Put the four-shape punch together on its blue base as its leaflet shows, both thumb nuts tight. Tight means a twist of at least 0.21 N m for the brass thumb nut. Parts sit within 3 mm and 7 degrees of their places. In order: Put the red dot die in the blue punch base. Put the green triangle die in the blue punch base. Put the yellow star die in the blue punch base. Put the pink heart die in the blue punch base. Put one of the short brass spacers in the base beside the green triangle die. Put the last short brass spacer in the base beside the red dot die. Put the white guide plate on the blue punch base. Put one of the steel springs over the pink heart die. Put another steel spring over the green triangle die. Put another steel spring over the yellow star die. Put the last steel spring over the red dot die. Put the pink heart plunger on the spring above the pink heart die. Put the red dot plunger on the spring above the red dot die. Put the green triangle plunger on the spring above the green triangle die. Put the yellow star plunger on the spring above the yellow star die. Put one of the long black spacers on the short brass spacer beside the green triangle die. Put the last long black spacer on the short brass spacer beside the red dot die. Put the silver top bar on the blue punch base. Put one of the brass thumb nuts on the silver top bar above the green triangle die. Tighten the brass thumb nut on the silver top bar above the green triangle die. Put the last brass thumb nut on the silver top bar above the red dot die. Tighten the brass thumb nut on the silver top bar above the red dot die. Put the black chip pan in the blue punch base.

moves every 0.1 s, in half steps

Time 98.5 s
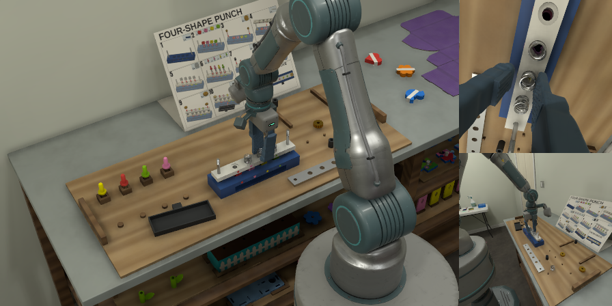C540 R511778575500600500450500586029e539643517

R500496500
R500482500
R500460500
R517440506500494500504
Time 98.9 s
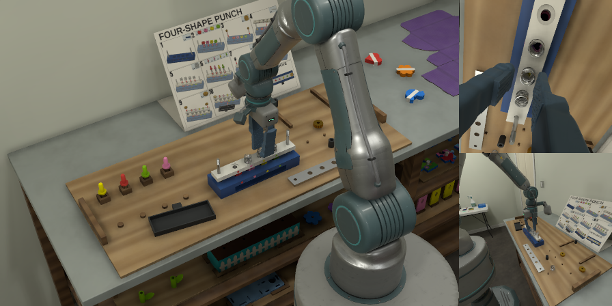C540 R511773576500600500449500586029e540642515

R547430518500482500500
R578442531500468500500
R602468542500454500500
R615488548501444498500
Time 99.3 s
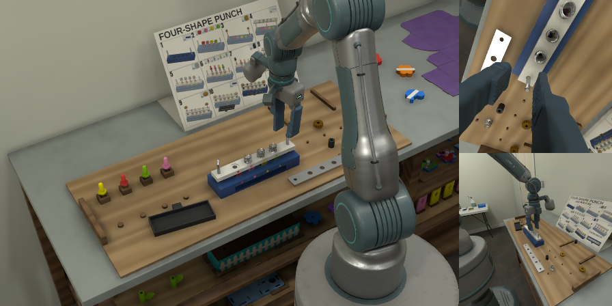C540 R525763581499600500432499573033e549639512

R618496550501438498500
R619496548499434497500
R620496546499432497500
R619496548501432498500
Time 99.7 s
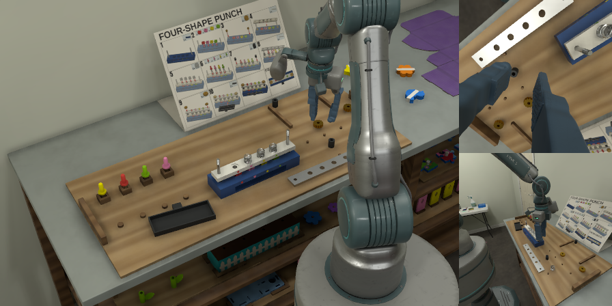C540 R549763592499600499406499535033e558640517

R618496545501432498500
R610512544502436496500
R596540539502442496500
R569570526501454498500
